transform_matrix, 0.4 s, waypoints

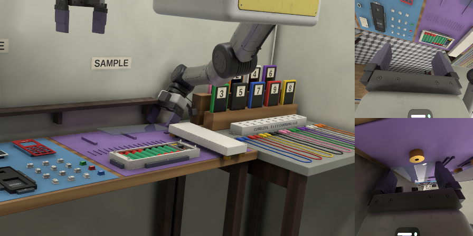R 555 -390 21, 3 54 -84, -100 5 0, 89. L 420 51 333, 0 0 -100, 0 -100 0, 94. Base. Camera -563 778 405, 65 -73 -22, -73 -68 9
right matrix: -0.046 -0.999 0.027 0.555 -0.838 0.054 0.543 -0.390 -0.543 0.003 -0.840 0.021; gripper: 0.089
left matrix: 1.000 0.000 0.000 0.420 0.000 -1.000 0.000 0.051 0.000 0.000 -1.000 0.333; gripper: 0.094
base: 0.000 0.000 0.000

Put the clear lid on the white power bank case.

right matrix: -0.047 -0.999 0.026 0.555 -0.838 0.054 0.543 -0.390 -0.543 0.004 -0.840 0.020; gripper: 0.073
